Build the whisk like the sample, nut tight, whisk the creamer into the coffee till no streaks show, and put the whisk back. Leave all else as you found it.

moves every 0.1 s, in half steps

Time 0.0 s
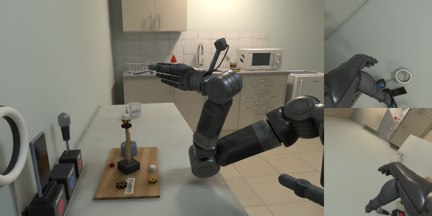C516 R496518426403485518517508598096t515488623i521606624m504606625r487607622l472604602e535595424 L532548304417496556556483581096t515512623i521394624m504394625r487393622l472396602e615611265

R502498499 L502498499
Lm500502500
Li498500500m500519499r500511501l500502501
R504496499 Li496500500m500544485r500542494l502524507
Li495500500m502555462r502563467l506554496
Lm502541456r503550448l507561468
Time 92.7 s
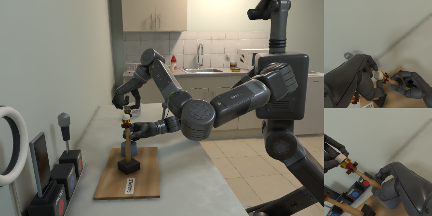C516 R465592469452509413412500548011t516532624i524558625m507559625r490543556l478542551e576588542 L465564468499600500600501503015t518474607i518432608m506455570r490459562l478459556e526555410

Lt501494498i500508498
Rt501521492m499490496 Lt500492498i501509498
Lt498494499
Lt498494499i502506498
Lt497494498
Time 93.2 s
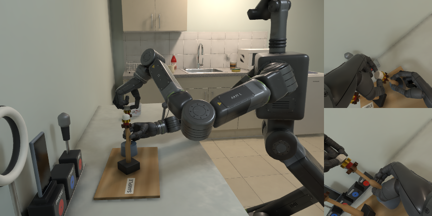C516 R465592469452509413412500548011t516532624i524558625m506559625r490543556l478542551e576588542 L465564468499600500600501503010t517471607i518436608m506455570r490459562l478459556e526555410

Lt497493498i504507498
Lt496493498i504507498
Lt495492498i504508497
Lt496491498i503509497
Lt498491498i502509497
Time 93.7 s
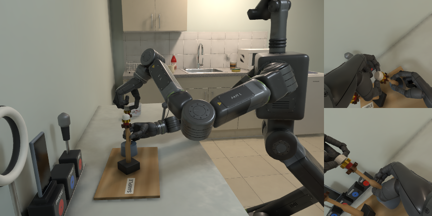C516 R465592469452509413412500548011t515532624i524558625m506559625r490543556l478542551e576588542 L465564468499600500600501503008t509469607i526438608m506455570r490459562l478459556e526555410

Lt500491498
Lt498499500i503500500
Lt497502500i503497500
Lt497504500
Lt502504499i498495499
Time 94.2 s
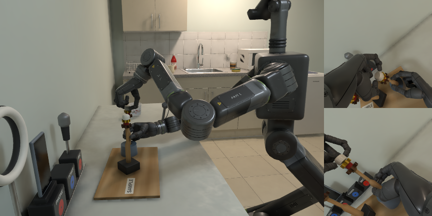C516 R466592469452509413412500548011t515532624i524558625m506559626r490543556l478542551e576588542 L465564468499600500600501503007t504469607i531438608m506455570r490459562l478459556e526555410

Lt509504499i492494499
Lt514504500i488495500
Lt512502500i489498500
Lt507499500i494502500
Lt503495499i499507499
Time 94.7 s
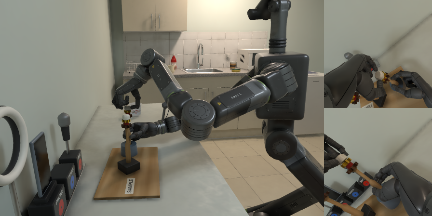C516 R465592469452509413412500548011t515532624i524559625m506559626r490543556l478542551e576588542 L465564468499600500600501503015t518473606i517432608m506455570r490459562l478459556e526555410

Lt501492498i501509498
Lt499493498i502508498
Lt498494499i501506498
Lt497494498i502506498
L501498502t496494498i503506498
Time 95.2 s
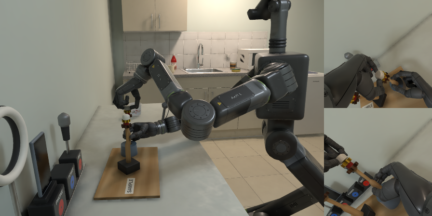C516 R465592470452509413412500548011t515532624i524559625m506559626r490543556l478542551e576588542 L465564468499600500600501503009t517471607i518437608m506455570r490459562l478459556e526555410

Lt496493498i504507498
Lt495492498i504507497
Lt496491498i503508497
Lt497491498i502508497
Lt499491498i501508497
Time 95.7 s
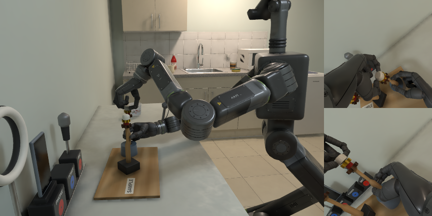C516 R466592469452509413412500548011t515532624i524559625m506559626r490543556l478542551e576588542 L465564468499600500600501503006t508468607i526439608m506455570r490459562l478459556e526555410

Lt498499500i503502500
Lt497502500i503498500
Lt497504500i503496500
Rt503521493m499489495 Lt500504500i500495500
Lt507504500i495495500
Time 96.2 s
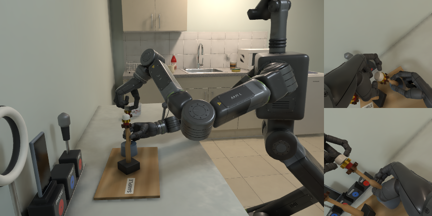C516 R466592469452509413412500548011t515532624i524559625m506559626r490543556l478542551e576588542 L465565468499600500600501503009t503470607i531437608m506455570r490459562l478459556e526555410

Lt513504500i489495500
Lt514503500i488497500
Lt509500500i492500500
Lt504497499i497505499
Lt501493498i501508498
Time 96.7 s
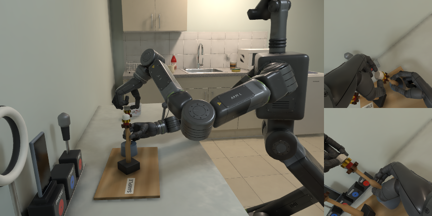C516 R465592469452509413412500548011t516532624i524559625m505559626r490543556l478542551e576588542 L465565468499600500600501503013t519473607i517434608m506455570r490459562l478459556e526555410

Lt500492498i501509498
Lt498494499
Li502506498
Lt497494498i503506497
Lt496493498i504506497
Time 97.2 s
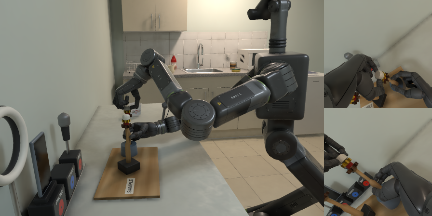C516 R465592470452509413412500548011t516532624i524559625m505559626r490543556l478542551e576588542 L465564468499600500600501503010t517471607i519437608m506455570r490459562l478459556e526555410

Lt495492498i504507497
Lt496492498i504508497
Lt497491498i503508497
Lt498491498i501508497
Li500508497
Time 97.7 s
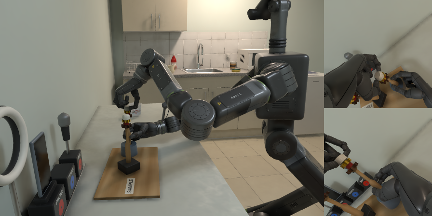C516 R466592469452509413412500548011t516532624i524558625m505559626r490543556l478542551e576588542 L465564468499600500600501503006t507468607i528439608m506455570r490459562l478459556e526555410

Lt497500500i502500500
Lt497503500i503497500
L504498501t498504500
Lt504504500i497495500
Lt510504500i491494500
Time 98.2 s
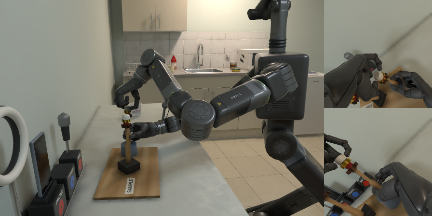C516 R466592469452509413412500548011t516532624i524558625m505559626r490543556l478542551e576588542 L465565468499600500600501503009t505470607i530436608m506455570r490459562l478459556e526555410

Lt514504500i487495500
Lt511502499i490499499
Lt506498499i495503499
Lt502495499i500507498
Lt500492499i501509498
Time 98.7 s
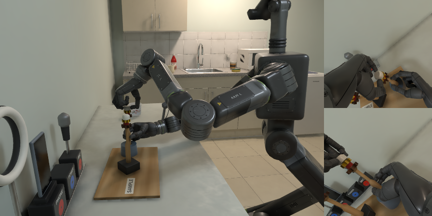C516 R465592469452509413412500548011t516532624i524559625m505559626r490543556l478542551e576588542 L465565468499600500600501503012t519472606i518435607m506455570r490459562l478459556e526555410

Lt498493499
Li501506498
Lt497494498i502506498
Lt497494498i504507498
Lt496493498i505507498
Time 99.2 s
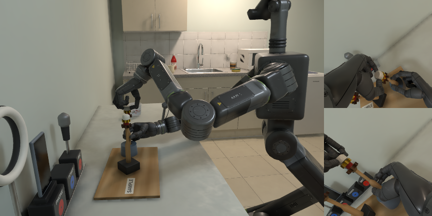C516 R465592469452509413412500548011t516532624i524559625m505559626r490543556l478542551e576588542 L465565468499600500600501503010t516470607i519436608m506455570r490459562l478459556e526555410

Lt496492498i505508497
Lt496491498i503508497
Lt497491498i501509497
Lt499491498i500508497
Lt498499499i503502499
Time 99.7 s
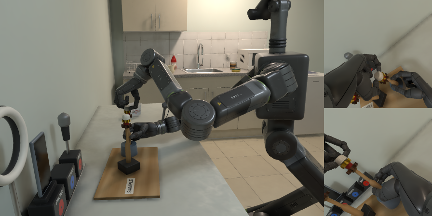C516 R466592469452509413412500548011t515532624i524558625m505559626r490543556l478542551e576588542 L465564468499600500600501503005t506467607i528439608m506455570r490459562l478459556e526555410

Lt497502500i503498500
Lt497504500i502497500
Lt501504500i499495500
L502498501t508504500i494494500
Lt513504500i488495500
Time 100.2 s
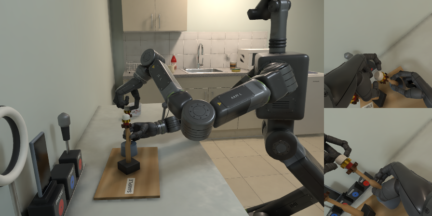C516 R466592469452509413412500548011t515532624i524558625m505559626r490543556l478542551e576588542 L465565468499600500600501503011t507471607i529434608m506455570r490459562l478459556e526555410

Lt513503500i489497500
Lt508500499i493501499
Lt503496499i498506499
Lt500492499i500509498
Lt498492499i501508498
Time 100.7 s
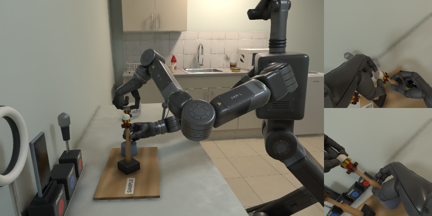C516 R465592469452509413412500548011t516532624i524559625m505559626r490543556l478542551e576588542 L465565468499600500600501503011t519471606i518436608m506455570r490459562l478459556e526555410

hold
Lt498494498i502506498
Lt497494498i503507498
Lt496493497i504507497
Lt496492498i505508497
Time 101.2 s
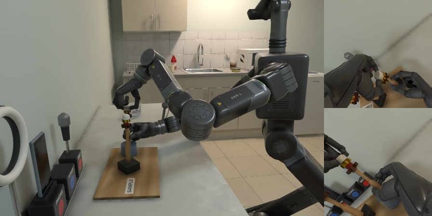C516 R465592469452509413412500548011t516532624i524558625m505559626r490543556l478542551e576588542 L465565468499600500600501503010t514471607i521436608m506455570r490459562l478459556e526555410

Lt496491498i504508497
Rt501521493i498488496 Lt497491498i503509497
Lt498491498
Lt497498500i502502500
Lt497501500i502499500
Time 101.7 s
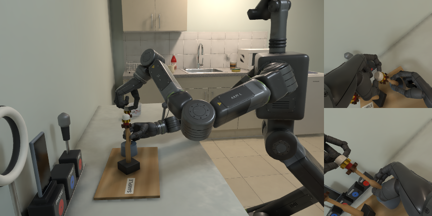C516 R465592469452509413412500548011t515532624i525558626m505559625r490543556l478542551e576588542 L465565468499600500600501503004t505467607i529440608m506455570r490459562l478459556e526555410

Lt497503500i503497500
Lt500503499i501496499
Lt506504500i496495500
Lt512504500i490494500
Lt514504500i488496500
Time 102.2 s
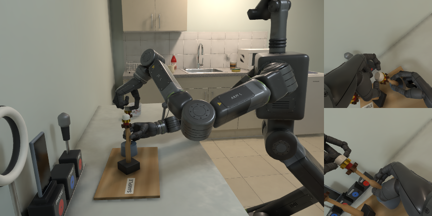C516 R465592470452509413412500548011t515532624i525558625m505558625r490543556l478542551e576588542 L465565468499600500600501503013t509472607i526433608m506455570r490459562l478459556e526555410

Lt510501500i491499500
Lt505497499i496504499
Lt502493498i500508498
Lt500492498i501509498
Lt499493498
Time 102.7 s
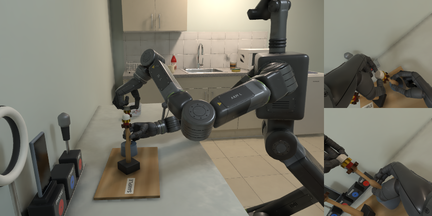C516 R465592470452509413412500548011t515532624i525558626m505559625r490543556l478542551e576588542 L465565468499600500600501503010t519471606i518437607m506455570r490459562l478459556e526555410

Lt498494498i501506498
Lt497494498i502506498
Lt496493498i504506497
Rt502521492 Lt496493498i505507498
Lt496492498i505507497
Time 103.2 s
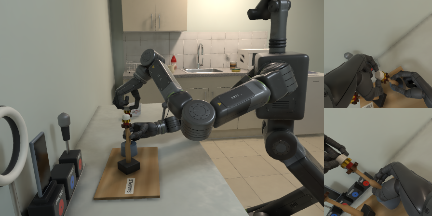C516 R465592470452509413412500548011t515532624i525558626m505559625r490543556l478542551e576588542 L465565468499600500600501503009t513470607i522437608m506455570r490459562l478459556e526555410

Lt496491498i503508497
Lt498491498i502508497
Lt500491498
Lt498500500i503500500
Lt497503500i503497500
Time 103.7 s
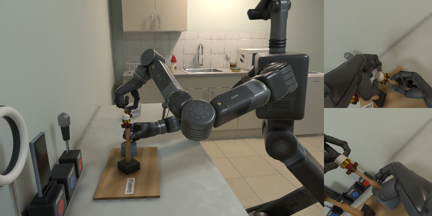C516 R466592469452509413412500548011t515532624i525558626m505559625r490543556l478542551e576588542 L465565468499600500600501503004t506467607i529440608m506455570r490459562l478459556e526555410

Li502496500
Lt502504500i498495500
Lt509504500i492495500
Lt514504500i488495500
Lt512502500i489498500
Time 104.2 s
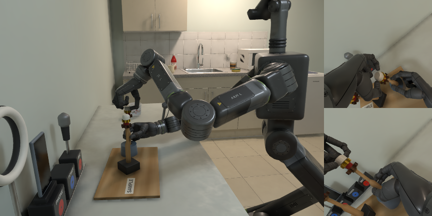C516 R465592469452509413412500548011t515532624i525558626m505559625r490543556l478542551e576588542 L465565468499600500600501503014t512473607i523433608m506455570r490459562l478459556e526555410

Lt507499499i494502499
Lt503495499i499507499
Lt501492498i501509498
Lt499493498i501507498
Ri497488495 Li501506498
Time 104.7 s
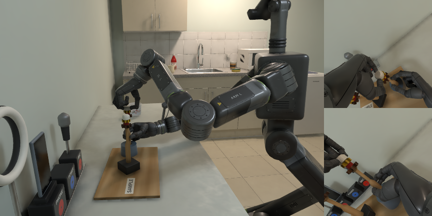C516 R465592470452509413412500548011t515532624i525558626m505559625r490543556l478542551e576588542 L465565468499600500600501503010t519471606i518437607m506455570r490459562l478459556e526555410

Lt497494498i502506498
Lt496493498i503506498
Lt495493498i504506498
Lt496492498i505507497
Lt496491498i504508497
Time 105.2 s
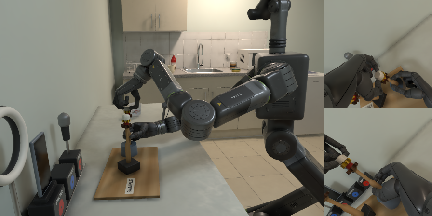C516 R465592469452509413412500548011t515532624i524558625m505559625r490543556l478542551e576588542 L465565468499600500600501503009t512470607i523437608m506455570r490459562l478459556e526555410

Li503508497
Lt499491498i501508497
Lt498498500i503502500
Lt497502500i502498500
Lt497503500i502496500
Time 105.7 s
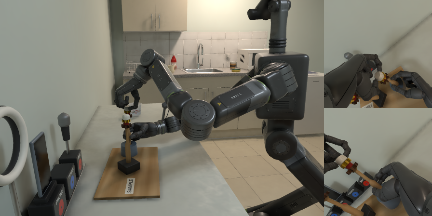C516 R465592469452509413412500548011t515532624i524558625m505559625r490543556l478542551e576588542 L465565468499600500600501503005t505468607i530439608m506455570r490459562l478459556e526555410

Lt500504500i500496500
Lt507504500i495495500
Lt512504500i489495500
Lt513503500i488496500
Lt509500499i492500499
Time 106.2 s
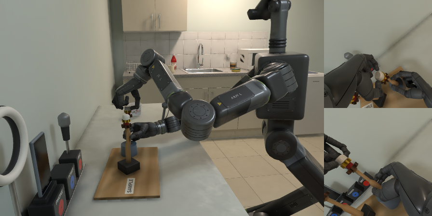C516 R465592470452509413412500548011t515532624i524558625m505558625r490543556l478542551e576588542 L465565468499600500600501503015t515474607i521432608m506455570r490459562l478459556e526555410

Lt504497499i497505499
Lt501493498i500509498
Lt500492498i501509498
Lt499494499
Lt498494499i502506498
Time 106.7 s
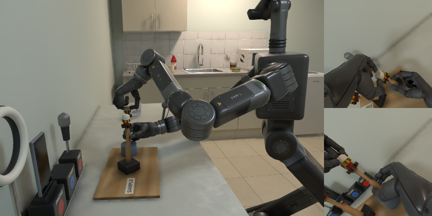C516 R465592470452509413412500548011t515532624i524558625m505559625r490543556l478542551e576588542 L465565468499600500600501503010t518471606i518437608m506455570r490459562l478459556e526555410

Lt497494498i503506498
Lt496493498i504506498
Lt496492498i504507497
Lt496492498i504508497
Lt497491498i503508497
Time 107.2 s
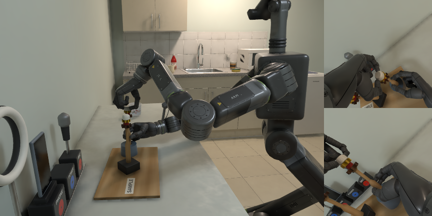C516 R465592469452509413412500548011t515532624i524558625m505559625r490543556l478542551e576588542 L465565468499600500600501503008t511470607i524438608m506455570r490459562l478459556e526555410

Lt498491498i501508497
Li500507497
Lt498501500i503499500
Lt497503500i503496500
Lt498504500
